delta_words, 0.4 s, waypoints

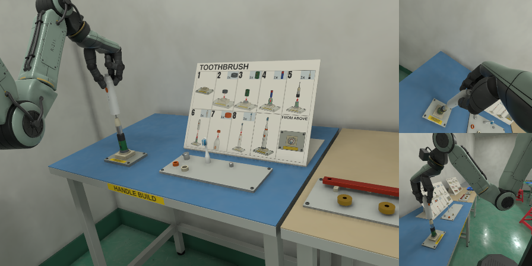R -313 175 1023, -1 100 3, 60 -2 80, 17, tips 19 36 148, 30 71 151, 8 73 150, -13 51 67. Camera 445, -5 35 93, 99 13 0

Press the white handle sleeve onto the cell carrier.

R down 69 tipaway 0 close 15t505536486i497480493m499483492r500499501
